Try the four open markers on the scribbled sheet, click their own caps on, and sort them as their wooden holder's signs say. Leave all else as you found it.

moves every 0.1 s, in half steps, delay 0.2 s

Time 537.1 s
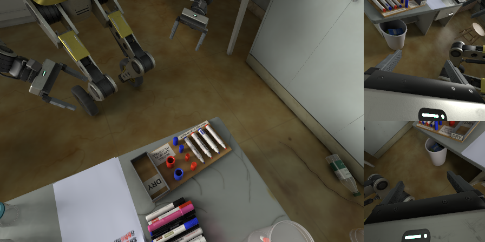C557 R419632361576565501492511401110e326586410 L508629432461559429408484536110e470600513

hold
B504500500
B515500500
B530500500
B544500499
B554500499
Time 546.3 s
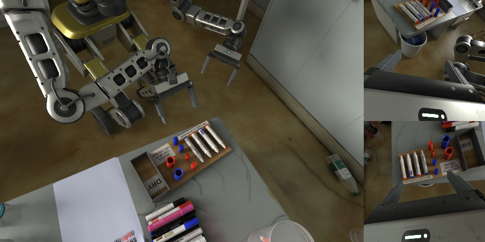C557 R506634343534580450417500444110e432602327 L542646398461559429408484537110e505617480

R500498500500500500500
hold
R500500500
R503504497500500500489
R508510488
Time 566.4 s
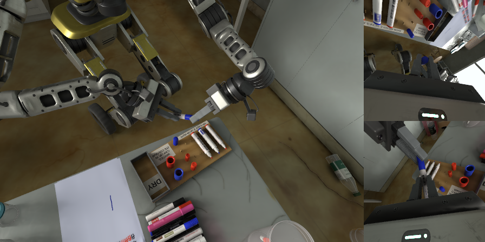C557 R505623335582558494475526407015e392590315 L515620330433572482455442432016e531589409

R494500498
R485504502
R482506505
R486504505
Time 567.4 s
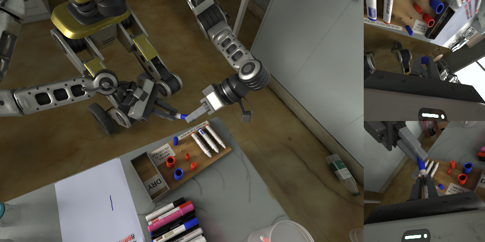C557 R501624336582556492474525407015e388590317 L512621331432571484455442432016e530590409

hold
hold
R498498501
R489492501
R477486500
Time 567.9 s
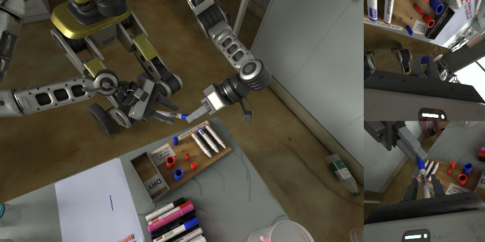C557 R501624336583556492474525407035e388590317 L512621331431571484455442432016e530590409

R454484494499506504500 L498500491494502490500
R436490483498512508500 L497500481489504480500
R434510470496520514500 L495498472484508473500
R441530457493526517500 L494498467483508471500
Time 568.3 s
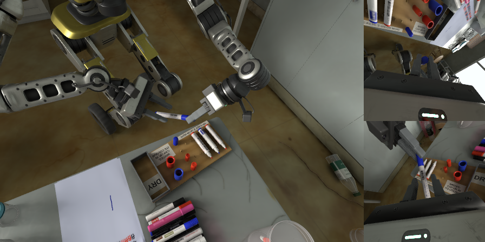C557 R492621334581558488469524408035e380584316 L512621329436575482450442435016e530590408

R447540452493528517500 L493498465482508468500
R447542451495528517500 L493498465480510466500
R447542452495528517500 L493496465480510466500
R445542452493530519500 L495496465480510468500
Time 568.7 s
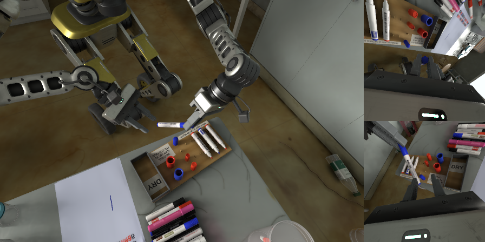C557 R480629325569566471450515415035e375581318 L511621322454585475433448447016e529588406

R445542452493530519500 L495496465480508468500
R448540455495528517500 L495496465482508468500
R459530466496522514500 L493494463482510468500
R471520478497514510500 L493494463480510468500
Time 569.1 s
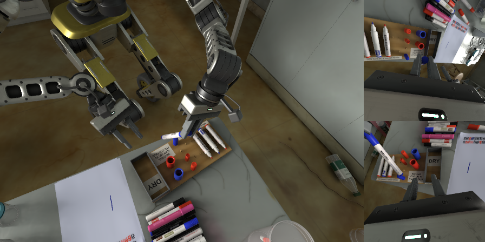C557 R469637315552573455432504427035e373581319 L509620315473590465419459458016e528587404

R486510490 L495494465480510466500
R495504495499502502500 L495494465480508466500
L493492463480508468500
L493492463482510468500
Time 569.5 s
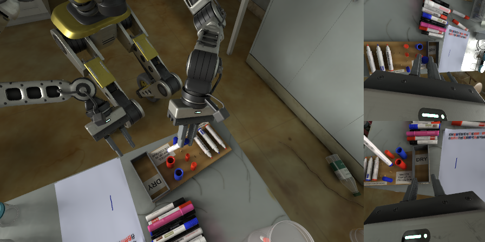C557 R465640312546574451427500432035e373581319 L508619307493588454408476469016e526585401

L495494464482510468500
L495498465481508470500
L494512476485506477500
L495524486492504485500
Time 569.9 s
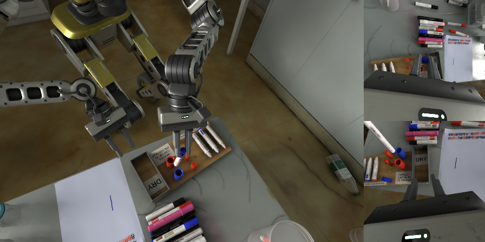C557 R465640312545574451427500432035e373581319 L507618298510580441402496478016e524584399

L499520496
hold
hold
hold
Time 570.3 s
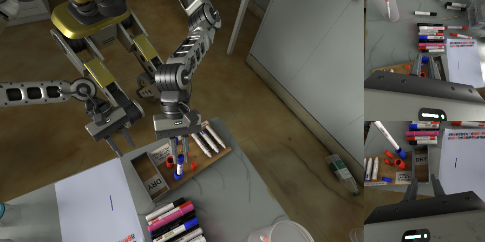C557 R465640312546574451427500432035e373581319 L506621297513578439402500480016e522585399

hold
L501510502
L503520503
L503532503
L502538501
L502540501
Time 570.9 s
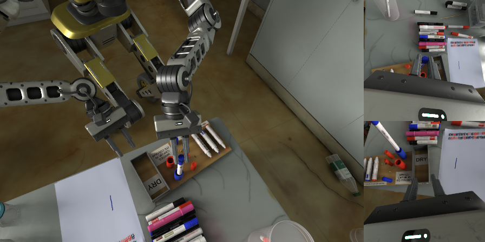C557 R465640312546574451427500432035e373581319 L507623298513578439402500479016e522587400

L502538501
L502532501
L500524500
L500512500
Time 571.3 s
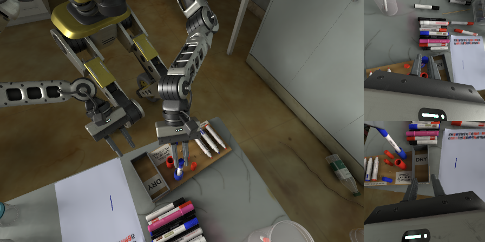C557 R465640312546574451427500432035e373581319 L507632298512578439402500480016e520589401

hold
L502506501
hold
L502506501500500500518
hold
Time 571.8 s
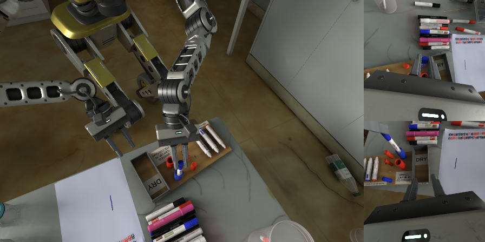C557 R465640312546574451427500432035e373581319 L507633298513578439402500480016e520590401

hold
hold
L498498501
L498488508
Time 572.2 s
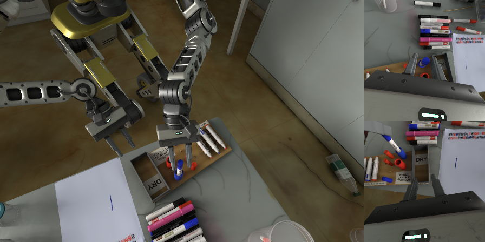C557 R465640312546574451427500432035e373581319 L507634298513578439402500480034e520590401

R502500501 L499474518
R513502499500502500500 L508458539500496500500e530508527
R530506498502504501500 L519456559500492500500e540514542
R556508492501508502500 L543480572500488500500
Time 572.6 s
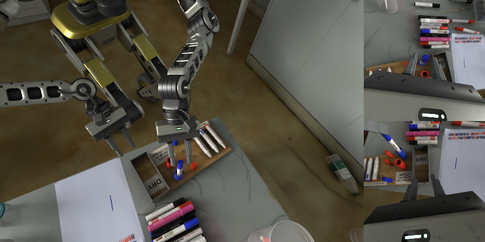C557 R466640312545574451427500432035e374582319 L507629302513578439402500479034e524591404

R577512490503510503500 L563506575500486500500
R589514491503510503500 L572522577500482500500
R593514492503512503500 L573524576500482500500
R598512499503510503500 L573526576500482500500
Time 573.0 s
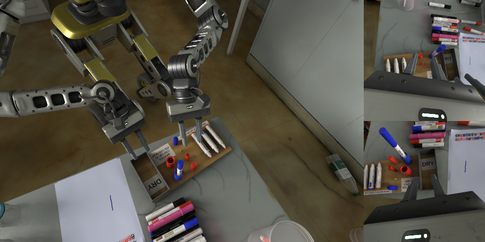C557 R481643310541576450422500437035e388595320 L519628318520578440405500469034e534595418

R597512509503510503497 L573524574500482500500
R593510525504508501500 L571524575500482500500e523514577
R587508540502506501497 L573524576500482500500
R581504555 L573524576501482498500
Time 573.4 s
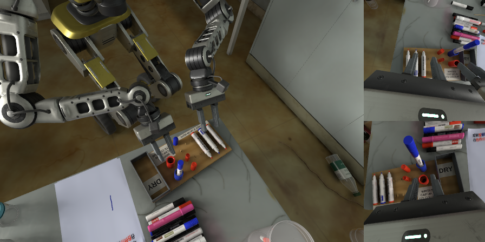C557 R501646312535578449418500443032e411604324 L534633334527577443410500457034e541598434

R576502564 L571524575501482498500
R569502566 L570524573498482499500
R564502563500500500497 L566522570498484499500
R547502548 L550516553500488500500
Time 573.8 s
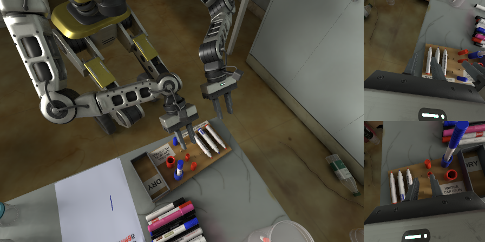C557 R519646326534579449417500444025e430607332 L551639352536577447417500444034e545597450

R531502531 L532510534500492500500
R513502514 L515506514
L505502505
hold
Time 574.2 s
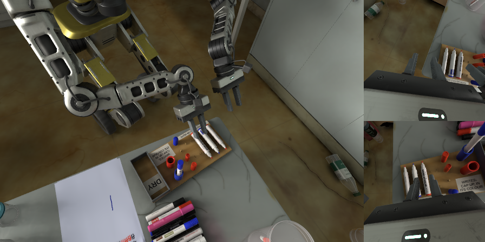C557 R525647332534579449417499444025e438607337 L557641358538577449420500440034e546596458

R500500500
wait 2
R503510495
R507522489
R511540482
